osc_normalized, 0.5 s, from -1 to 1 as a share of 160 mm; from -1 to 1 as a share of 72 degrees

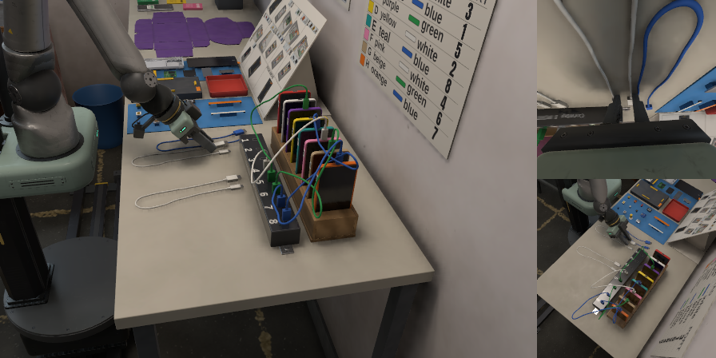R 434 -176 18, 64 7 -77, -11 99 0, 20. Base. Camera 335 -1147 621, 20 78 -59, 97 -22 4

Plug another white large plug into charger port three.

[0.088, 0.049, -0.003, 0.000, 0.000, 0.000, 0.62, 0.000, 0.000, 0.000]
